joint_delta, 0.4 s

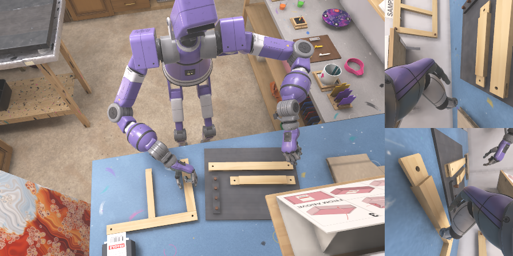R joints 55 37 -44 99 56 -42 -71, 570 -85 37, 71 1 -71, -2 100 -1, 31, tips 15 15 124, 15 79 125, 6 43 74, -10 40 66. L joints 74 78 -59 112 36 -44 -3, 559 395 166, 45 54 -71, -77 64 0, 24, tips 15 -20 124, 15 -74 125, 6 -43 74, -10 -41 66. Torso joints 445. Base. Camera 955 -67 1230, -50 3 -87, 13 99 -4

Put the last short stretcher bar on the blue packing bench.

R541513541604430386652501t500500500i500500500m500501499r500500500 L500500500500500500500501t500500500i500501500m500500499r500500499 B500500500
